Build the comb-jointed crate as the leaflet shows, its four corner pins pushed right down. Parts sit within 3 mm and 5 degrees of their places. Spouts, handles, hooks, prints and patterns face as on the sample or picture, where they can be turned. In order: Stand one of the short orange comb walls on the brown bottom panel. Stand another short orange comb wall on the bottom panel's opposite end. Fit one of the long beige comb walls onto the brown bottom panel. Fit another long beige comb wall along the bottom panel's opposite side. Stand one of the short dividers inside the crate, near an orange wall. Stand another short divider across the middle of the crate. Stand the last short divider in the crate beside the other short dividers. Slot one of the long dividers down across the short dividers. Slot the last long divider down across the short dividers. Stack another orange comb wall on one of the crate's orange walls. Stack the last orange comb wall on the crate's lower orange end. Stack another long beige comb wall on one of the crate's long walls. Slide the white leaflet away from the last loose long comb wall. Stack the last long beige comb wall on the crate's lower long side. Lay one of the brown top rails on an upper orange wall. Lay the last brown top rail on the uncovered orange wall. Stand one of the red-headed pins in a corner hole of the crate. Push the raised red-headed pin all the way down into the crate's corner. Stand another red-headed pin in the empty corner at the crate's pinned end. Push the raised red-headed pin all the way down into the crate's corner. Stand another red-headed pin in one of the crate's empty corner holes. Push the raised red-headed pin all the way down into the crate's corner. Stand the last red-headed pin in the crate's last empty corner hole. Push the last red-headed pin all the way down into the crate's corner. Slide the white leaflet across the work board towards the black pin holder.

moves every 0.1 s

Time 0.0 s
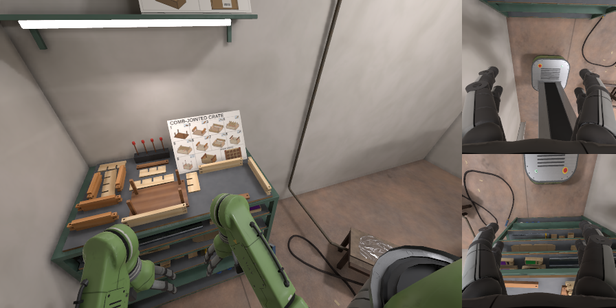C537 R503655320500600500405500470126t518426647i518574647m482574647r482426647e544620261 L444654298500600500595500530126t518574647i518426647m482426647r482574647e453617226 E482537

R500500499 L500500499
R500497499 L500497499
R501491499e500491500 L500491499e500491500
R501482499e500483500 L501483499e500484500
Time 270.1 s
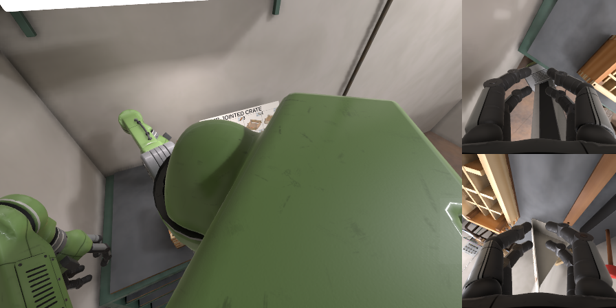C546 R451655393562578494457541580021t518481647i518518646m482519646r482481646e459594335 L415633284500600500558500582024t518520647i518480646m482480647r482520646e457594222 E420546

R548503521500499485500
R543503516500500487500
R536502511500500489500
R529501509501499493500
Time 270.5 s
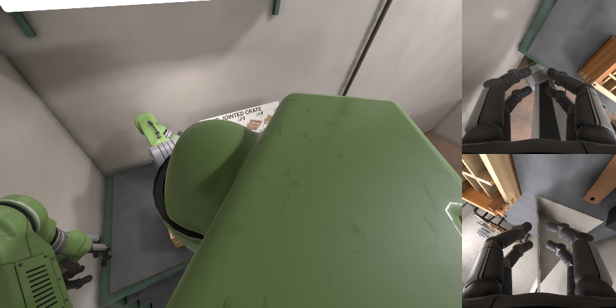C546 R466656399574567493464548580021t518481647i518518646m482519646r482481646e462595341 L415633283500600500558500582024t518520647i518480646m482480647r482520646e457594222 E420546

R525499508501499497500
R520499506
R516499504
R509499502
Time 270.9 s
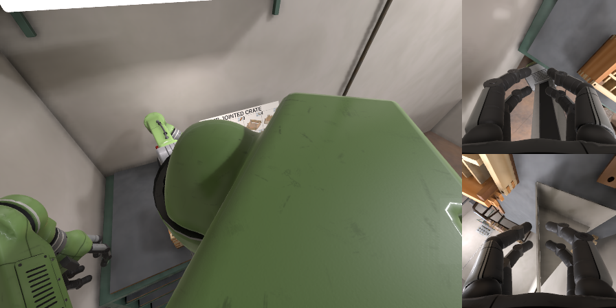C546 R475656403576565494465549580021t518481647i518518646m482519646r482481646e466597342 L415633283500600500558500582024t518520647i518480646m482480647r482520646e457594223 E420546

hold
hold
hold
hold
hold
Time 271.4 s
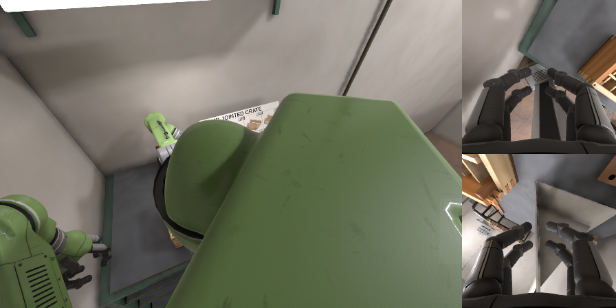C546 R476656403576565494465549580021t518481647i518518646m482519646r482481646e466597342 L415633283500600500558500582024t518520647i518480646m482480647r482520646e457594223 E420546

hold
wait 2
R504501498
R507504497
R510506497
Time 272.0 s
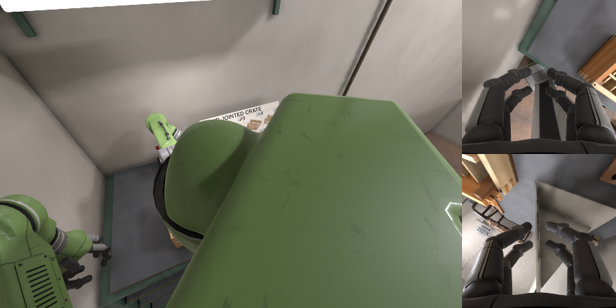C546 R477657403576565494465549580021t518481647i518518646m482519646r482481646e467598341 L415633283500600500558500582024t518520647i518480646m482480647r482520646e457594223 E420546

R511506497
R512507496
R512508496
R511507497
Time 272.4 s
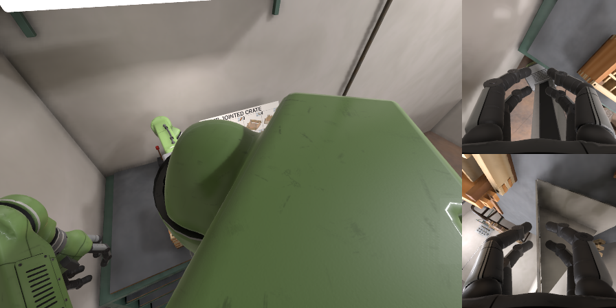C546 R481660402576565494465549580021t518481647i518518646m482519646r482481646e470602340 L415633283500600500558500582024t518520647i518480646m482480647r482520646e457594223 E420546

R509505498
R505502498
hold
hold
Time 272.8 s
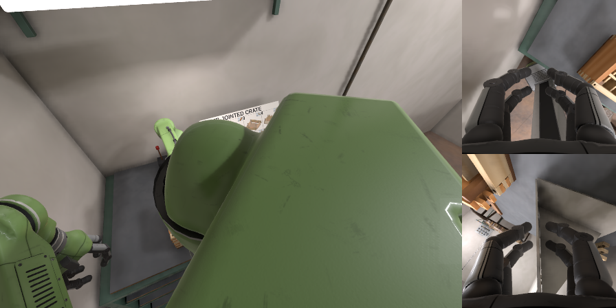C546 R483662402576565494465549580021t518481647i518518646m482519646r482481646e471604339 L415633283500600500558500582024t518520647i518480646m482480647r482520646e457594223 E420546

hold
Rt500505500i500496501m500495500r500505500
hold
Rt500506500i500495500m500495500r500505500
Rt500505500i500494500m500495500r500505500
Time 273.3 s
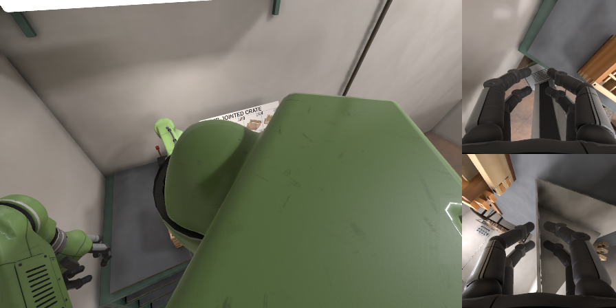C546 R483662402576565494465549580013t518486647i518515647m482515647r482485647e471604339 L415633284500600500558500582024t518520647i518480646m482480647r482520646e457594223 E420546

Rt500505500i500494500m500495500r500505500
Rt500505500i500494500m500495500r500505500
Rt500501500i500494500m500495500r500505500
Ri500494500m500495500r500505500
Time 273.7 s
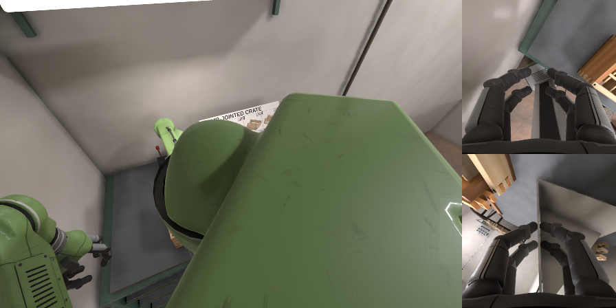C546 R483662402576565494465549580001t518491647i518509647m482509647r482491647e471604339 L415633284500600500558500582024t518520647i518480646m482480647r482520646e457594223 E420546

Ri500499500m500495500r500505500
Rt500509496i500490495m500492496r500509495
Rt500516493i500481489m500482490r500519489
Rt500519490i500474484m500475484r500526484
Rr500525486
Rm500476486r500524486
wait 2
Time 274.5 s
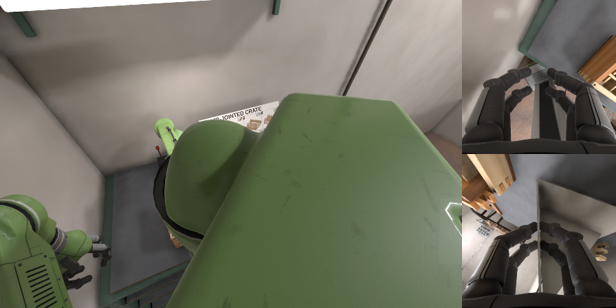C546 R483662402576565494465549580000t518493646i518506646m482506646r482493646e471604339 L415633283500600500558500582024t518520647i518480646m482480647r482520646e457594223 E420546

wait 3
R502498499
hold
hold
R501498498
hold
R505498498
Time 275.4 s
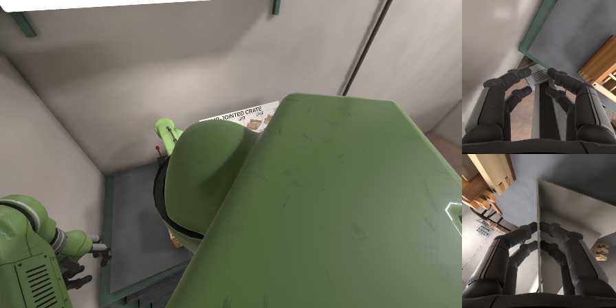C546 R483662402576565494465549580000t518493646i518506646m482506646r482493646e471604339 L415633283500600500558500582024t518520647i518480646m482480647r482520646e457594222 E420546

R510498498
R514498499
R517499498
R518498499
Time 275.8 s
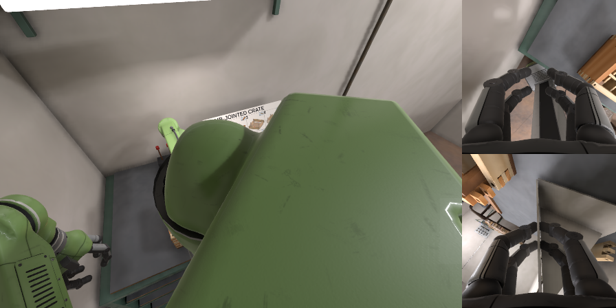C546 R487662402575565494464549580000t518493646i518506646m482506646r482493646e474605337 L415633283500600500558500582024t518520647i518480646m482480647r482520646e457594223 E420546

R517499498m500477486r500523487
R516498498
R516498498
R516498498
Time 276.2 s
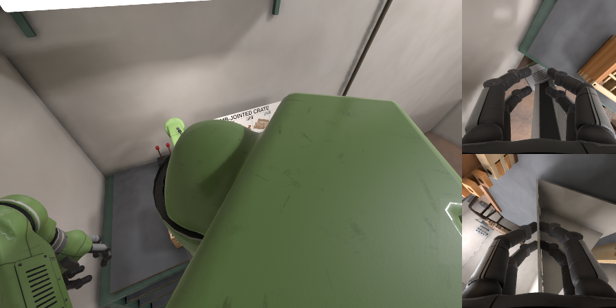C546 R494662402575565494464549580000t518493646i518506646m482507646r482493646e478607335 L415633283500600500558500582024t518520647i518480646m482480647r482520646e457594223 E420546

R517499497
R517499497
R516499497
R516499496
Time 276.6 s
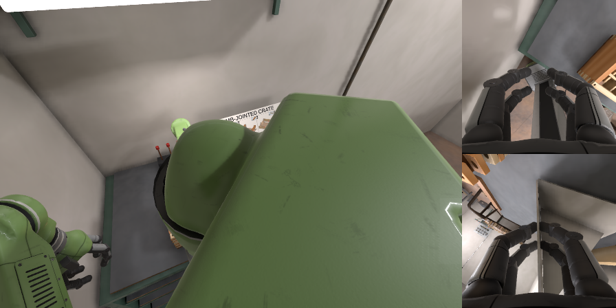C546 R501662401576565494464549580000t518493646i518506646m482507646r482494646e481609333 L415633283500600500558500582024t518520647i518480646m482480647r482520646e457594223 E420546

R516498496
R516498496r500522488
R517499496
R517499496
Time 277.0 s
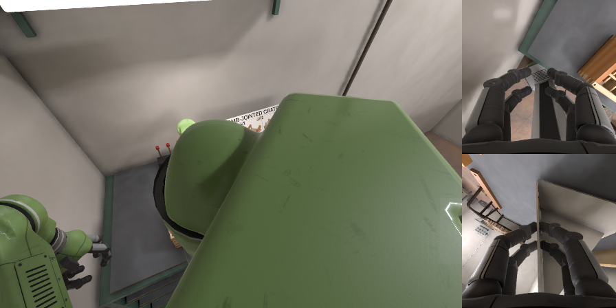C546 R508662400576565494464549580000t518493646i518506646m482507646r482494646e485611331 L414633283500600500558500582024t518520647i518480646m482480647r482520646e457594223 E420546

R516499496
R516499495
R516499494
R515499492
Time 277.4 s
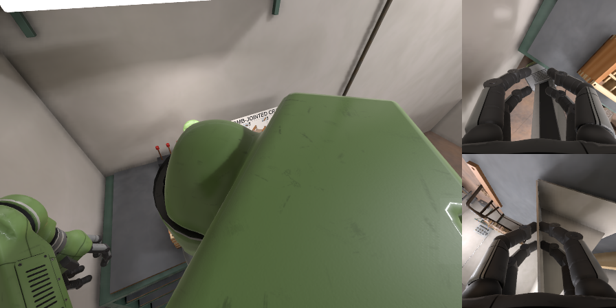C546 R514662399576565494464549580000t518493646i518506646m482507646r482494646e488613328 L414633283500600500558500582024t518520647i518480646m482480647r482520646e457594223 E420546

R515498492
R514499491t501518490m500476487r500521489
R514499491
R513499489
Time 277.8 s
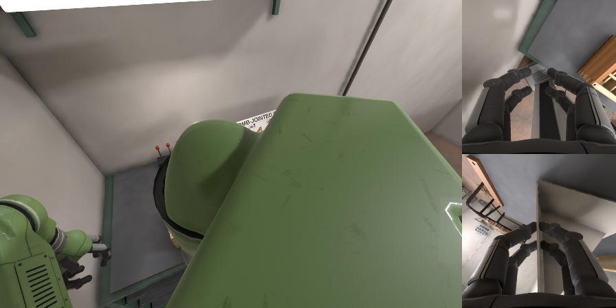C546 R520662396576565494464549579000t518493646i518506646m482507646r482494646e490615324 L414633284500600500558500582024t518520647i518480646m482480647r482520646e457594223 E420546

R512499488
R511499487
R511499486
R509499487
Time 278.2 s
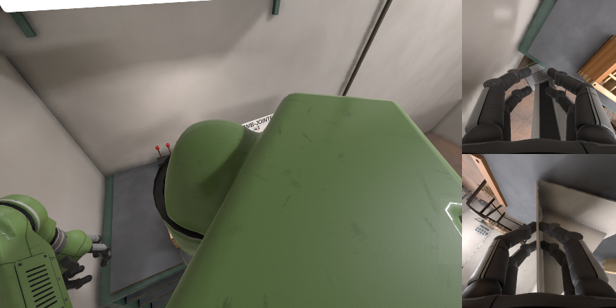C546 R524662391576565494464549579000t518493646i518506646m482507646r482494646e493617319 L414633284500600500558500582024t518520647i518480646m482480647r482520646e457594223 E420546

R507499489
R505499493
hold
hold
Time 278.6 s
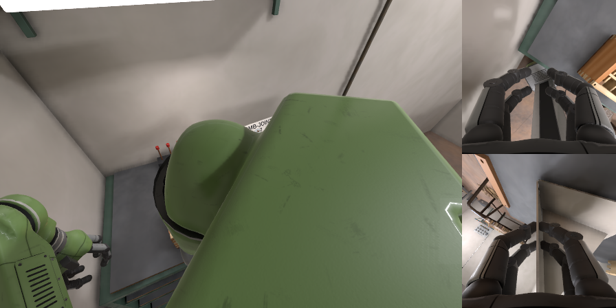C546 R526662389576565494464549579000t518493646i518506646m482507646r482494646e494617316 L414633284500600500558500582024t518520647i518480646m482480647r482520646e457594223 E420546

hold
hold
R501499498t500519490r500520490
R501500498
hold
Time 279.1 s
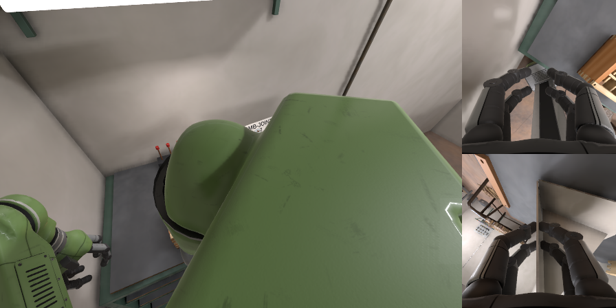C546 R526662388576565494464549579000t518493646i518506646m482507646r482494646e494618316 L414633284500600500558500582024t518520647i518480646m482480647r482520646e457594223 E420546

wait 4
R501499498
hold
hold
R501500498
R501501498
R501501499
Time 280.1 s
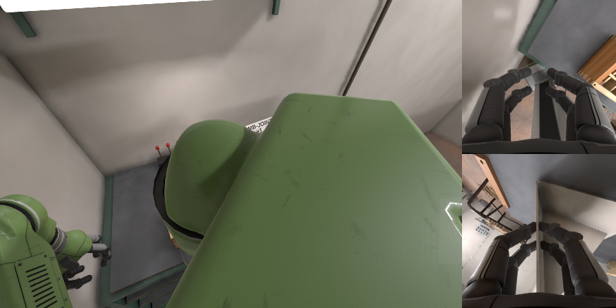C546 R526662388576565494464549579000t518493646i518506646m482507646r482494646e494618316 L414633284500600500558500582024t518520647i518480646m482480647r482520646e457594223 E420546

hold
Rt500520488r500519490
hold
Rt500515492i500481490m500482491r500514493
Rt500505498i500493497m500494498r500505498
Rt500499500i500501500m500501500r500499500
Rt500499500i500501500m500501500r500499500
Rt500499500i500502500m500501500r500499500
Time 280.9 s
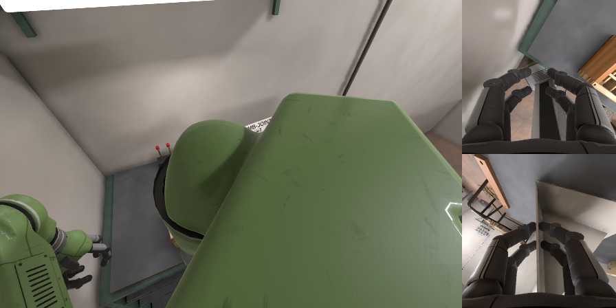C546 R526662389576565494464549580001t518490647i518507647m482509646r482492646e494618316 L414633284500600500558500582024t518520647i518480646m482480647r482520646e457594223 E420546

Rt500498500i500502500m500502500r500498500
Rt500495500i500507500m500505500r500494500
Rt501489500i500512500m500512500r500488500
Rt501485500i500517500m500516500r500484500
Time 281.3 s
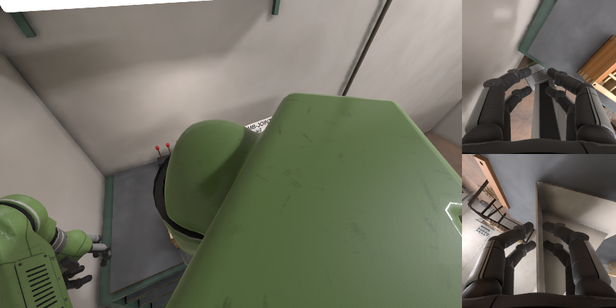C546 R526663388576565494465549580018t518482647i518516647m482517646r482484646e494618316 L414633284500600500558500582024t518520647i518480646m482480647r482520646e457594223 E420546

Rt500483500i500518500m500518500r500482500
Rt500483500i500519500m500518501r500481501
Rt500483500i500519500m500519501r500481501
Rt500483500i500519500m500519500r500481500
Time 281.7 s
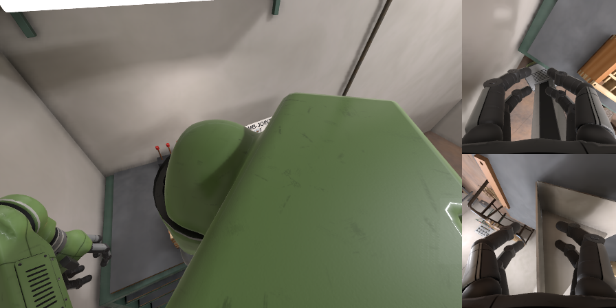C546 R526663389576565494465549580057t518462647i518536647m482536647r482464647e494618316 L414633284500600500558500582024t518520647i518480646m482480647r482520646e457594223 E420546

Rt500483500i500519500m500519500r500481500
Rt500483499i500518499m500518499r500481499
Rt500488499i500514499m500513499r500486499
Rt500493500i500508500
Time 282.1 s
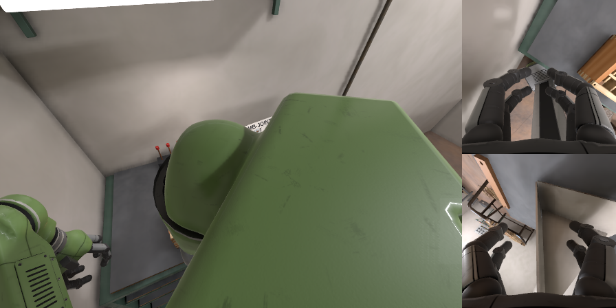C546 R526663389576565494465549580100t518442646i518557647m482558647r482442647e494618316 L414633284500600500558500582024t518520647i518480646m482480647r482520646e457594223 E420546

Rm500503500r500497500
Ri500501500
hold
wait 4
R497496499
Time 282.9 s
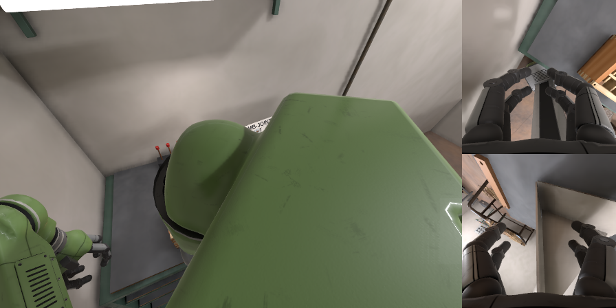C546 R526663389576565494465549580106t518439647i518561647m482561647r482439647e494618316 L414633284500600500558500582024t518520647i518480646m482480647r482520646e457594223 E420546

R494493499
R490490499
R488488499
R487487500
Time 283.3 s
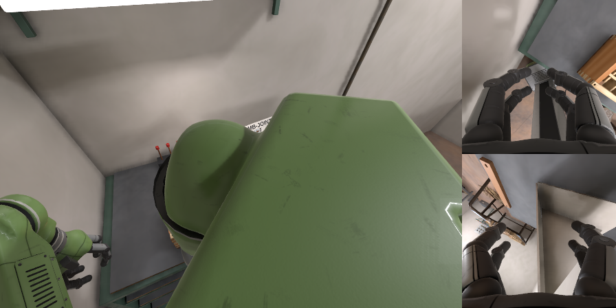C546 R522659389576565494464549580106t518439647i518561647m482561647r482439647e492616317 L414633284500600500558500582024t518520647i518480646m482480647r482520646e457594223 E420546

R487487500
R489489500
R492492499
R496495499
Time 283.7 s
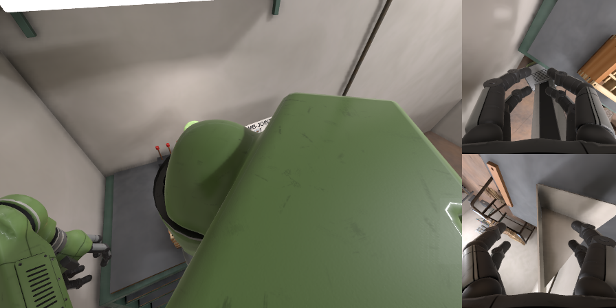C546 R517655389576565494465549580106t518439647i518561647m482561647r482439647e490613318 L414633284500600500558500582024t518520647i518480646m482480647r482520646e457594223 E420546

hold
hold
hold
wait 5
R495499495 L501494498
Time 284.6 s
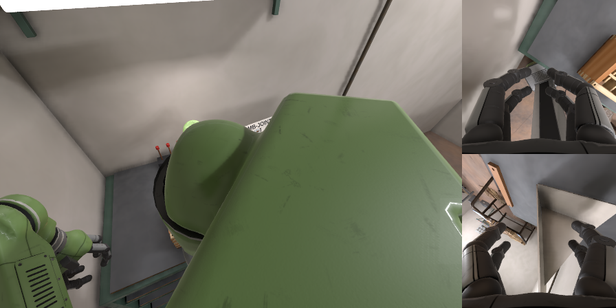C546 R516655389576565494465549580106t518439647i518561647m482561647r482439647e490613318 L414633284500600500558500582024t518520647i518480646m482480647r482520646e457594223 E420546

R489499492 L501490498
R483499490 L501487499
R479498491500499501500 L501488499
R474495496500496503500 L501492499
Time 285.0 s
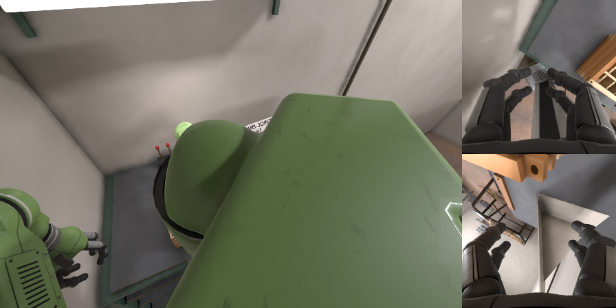C546 R508654386575566495463549579106t518439647i518561647m482561647r482439647e488612317 L414629284500600500558500582024t518520647i518480646m482480647r482520646e456591223 E420546

R470492503500494506500
R461488508500491508500
R453486510500489510500
R448485509499487511500
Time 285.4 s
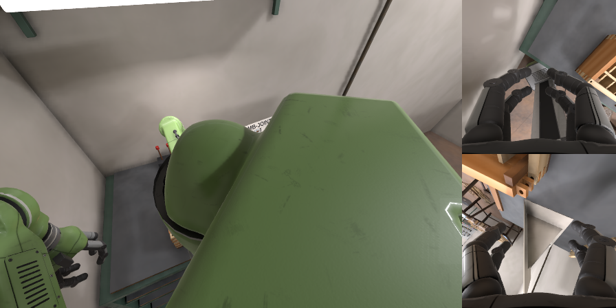C546 R490650390567574505447543573106t518439647i518561647m482561647r482439647e484609317 L414628284500600500558500582024t518520647i518480646m482480647r482520646e456590223 E420546

R447485508499486512500
R447485505498486512500
R448484502498486512500
R448483499497486512500
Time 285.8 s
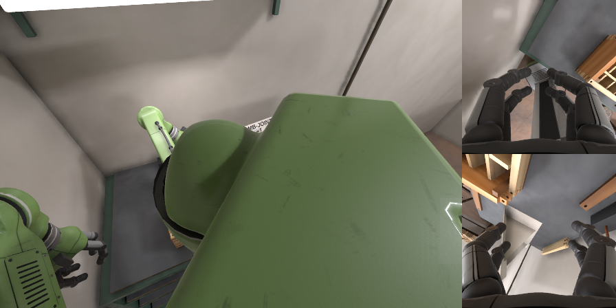C546 R467644393552584515427535558106t518439647i518561647m482561647r482439647e477605319 L415628284500600500558500582024t518520647i518480646m482480647r482520646e457590223 E420546

R449483495496485513500
R450483490495485513500
R451484486495485512500
R453483481494485512500
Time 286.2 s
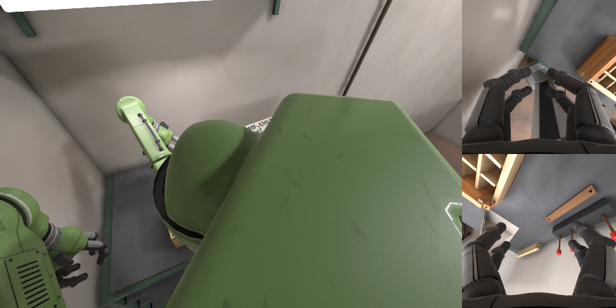C546 R445638389532593518411524538106t518439647i518561647m482561647r482439647e471601320 L415628284500600500558500582024t518520647i518480646m482480647r482520646e457590223 E420546

R455483476493485512500
R458483472493485511500
R459484468492485510500
R461484465492485510500
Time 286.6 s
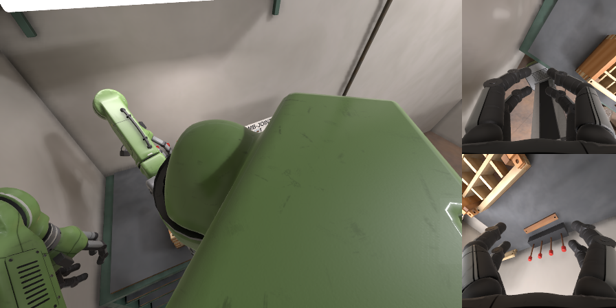C546 R428632379516598514403514518106t518439647i518561647m482561647r482439647e468596317 L415628284500600500558500582024t518520647i518480646m482480647r482520646e457590223 E420546

R462484463491486510500
R467486465491487508500
R472487469492489507500
R480491476494492505500
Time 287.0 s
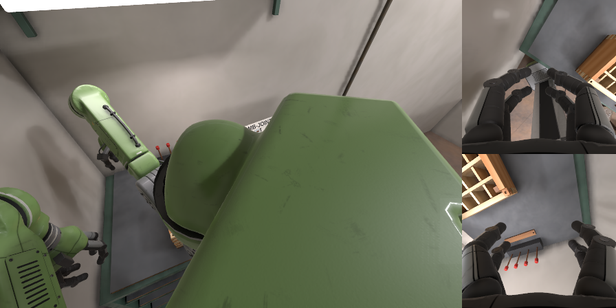C546 R411626363502600503400502496106t518439647i518561647m482561647r482439647e465591314 L415628284500600500558500582024t518520647i518480646m482480647r482520646e457590223 E420546

R488494484497495503500e498488497 Le499501501
R495496492498497502500
R499498497
hold
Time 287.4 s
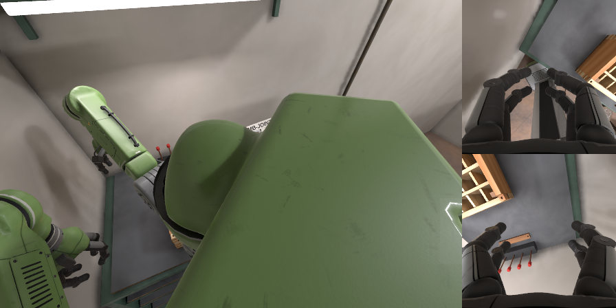C546 R409626361500600500400500493106t518439647i518561647m482561647r482439647e464590313 L415630284500600500558500582024t518520647i518480646m482480647r482520646e457592223 E420546

hold
hold
hold
R502500498e498502501 L501500498e499500501
R502503498e498506501 L501504498e499504501
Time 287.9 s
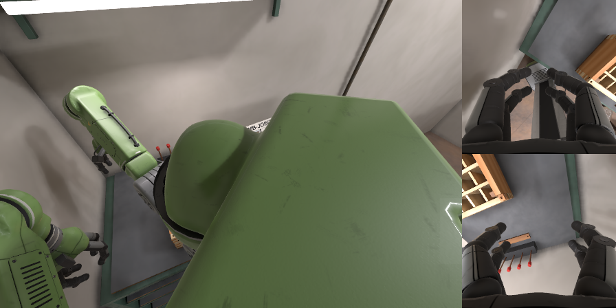C546 R409626361500600500400500493106t518439647i518561647m482561647r482439647e465590313 L415630284500600500558500582024t518520647i518480646m482480647r482520646e457591223 E420546

R501509498e498511501 L501510498e499510501
R501515499e499515501 L501516499e499514501
R501519499e499518501 L501519499e500517500
R501520499e499520501 L501519499e499519501
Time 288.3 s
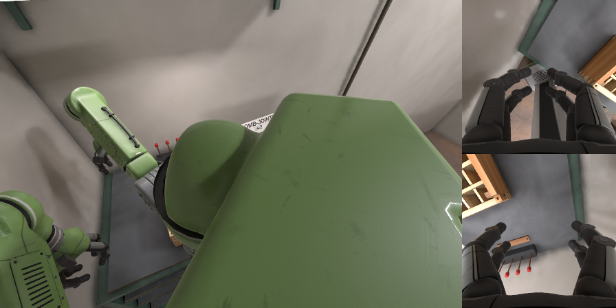C546 R409627361500600500400500493106t518439647i518561647m482561647r482439647e464589313 L415631284500600500558500582024t518520647i518480646m482480647r482520646e457591223 E420546

R501519499e499520501 L501519499e499520501
R501518499e499520501 L501518498e499520501
R501518498e499520501 L501519498e499520501
R501519498e499520500 L501519498e499520501
